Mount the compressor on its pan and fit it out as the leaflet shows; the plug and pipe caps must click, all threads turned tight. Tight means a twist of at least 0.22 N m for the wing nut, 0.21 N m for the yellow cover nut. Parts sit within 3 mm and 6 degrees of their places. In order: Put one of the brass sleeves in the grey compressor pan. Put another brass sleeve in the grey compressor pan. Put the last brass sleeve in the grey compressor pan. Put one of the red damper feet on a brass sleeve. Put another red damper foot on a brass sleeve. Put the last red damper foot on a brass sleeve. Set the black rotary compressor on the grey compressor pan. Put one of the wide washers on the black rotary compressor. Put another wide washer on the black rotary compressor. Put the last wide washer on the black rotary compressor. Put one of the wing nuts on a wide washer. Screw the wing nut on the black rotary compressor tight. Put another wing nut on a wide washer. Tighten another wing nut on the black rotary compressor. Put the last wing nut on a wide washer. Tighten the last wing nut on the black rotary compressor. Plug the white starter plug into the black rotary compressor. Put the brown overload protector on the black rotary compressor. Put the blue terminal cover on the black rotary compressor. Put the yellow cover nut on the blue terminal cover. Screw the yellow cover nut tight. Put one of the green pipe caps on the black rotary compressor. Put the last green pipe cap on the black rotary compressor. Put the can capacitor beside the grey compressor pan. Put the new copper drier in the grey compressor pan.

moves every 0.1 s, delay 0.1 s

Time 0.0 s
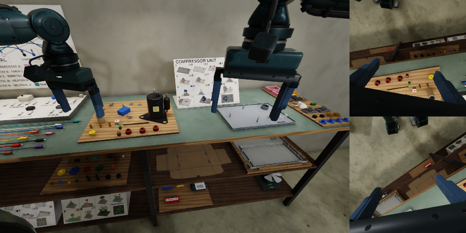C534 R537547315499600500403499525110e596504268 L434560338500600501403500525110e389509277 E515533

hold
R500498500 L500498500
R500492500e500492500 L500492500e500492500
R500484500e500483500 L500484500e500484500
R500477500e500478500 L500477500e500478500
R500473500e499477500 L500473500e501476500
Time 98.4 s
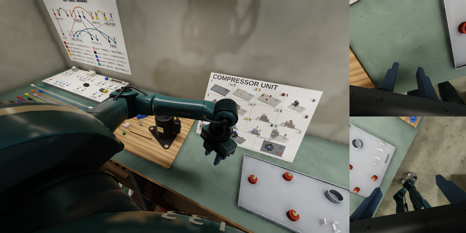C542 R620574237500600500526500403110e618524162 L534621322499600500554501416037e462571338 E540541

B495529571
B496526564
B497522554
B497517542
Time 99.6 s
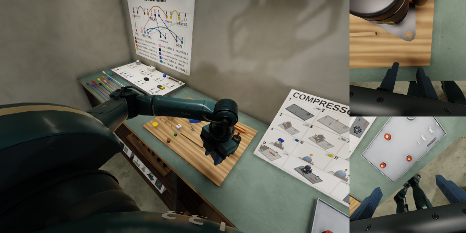C542 R620574237500600500526500403110e618524162 L534620322499600500554501416037e462570338 E541541

R500491500 L502479504500496500500
R499483503500499500500 L503483506500492500540
R497486508500495498500 L504487507500487500540
R496494512501491497460 L504491507500483500540
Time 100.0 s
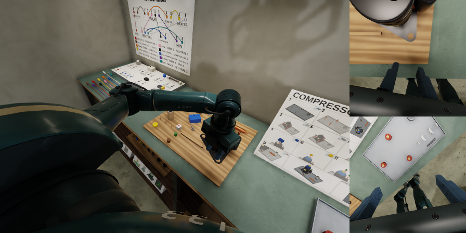C542 R620571238500600500527500404110e618523163 L535613324500600501558501419038e463568339 E541541

R494501518502487495460 L504491509500481500540
R492505524503484494460 L505490510500481500540
R490507527503482494460 L505489511500481500540
R490507527503482494464 L505489511500481500536
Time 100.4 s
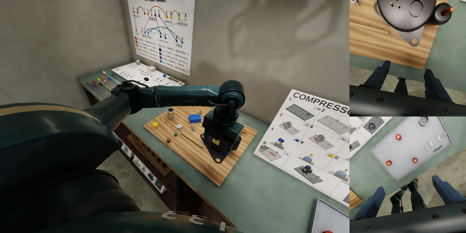C542 R617571246507600504546500411088e620518170 L537608328500600500579501439079e465567340 E541541

R490507527504482494500e502490518 L506489510500481500500e504490503
R490507527505482495500 L506490510500481500500e504485504
R490507527505482495500 L505490510500481500500
R490507528505482495500 L505491510500481500500
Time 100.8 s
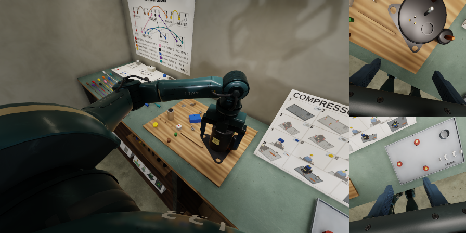C542 R613573256513599511565500424056e620516177 L539604332499600500592501460110e467563340 E541541

R489507529505482495500 L505491510500482499500
R488508530506482496500 L505492510500482499500
R488510529506482497500 L505493510500481500500e503490502
R488510529506481497500 L506493510500481500500e503485503
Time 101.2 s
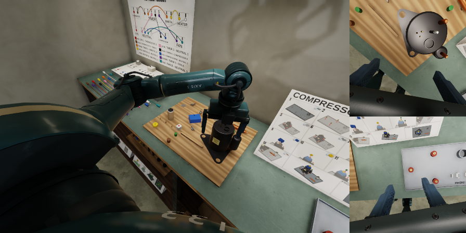C542 R608576269515596522583499444056e621515185 L541601336500600500599500486110e468561341 E541541

R489510529507482497500 L506493511500481500500
R488511529507482497500e502503516 L505494511500481500500
R488512529507482498500e502504517 L506494511500481500500
R488512528507482499500e502506516 L506495512500482500500
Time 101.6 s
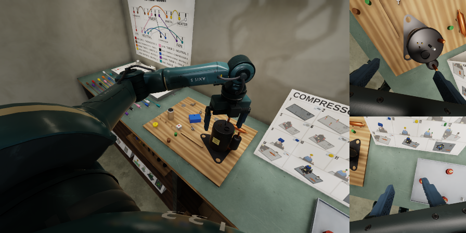C542 R602581281512593534595499468056e622516193 L543598341500600500599500515110e470557342 E541541

R488513527507482499500 L506495512500482500500
R488514527507482499500 L506496511500481500500
R487515527507482500500 L506496511500481499500
R487515526507482500500 L506497511500481500500
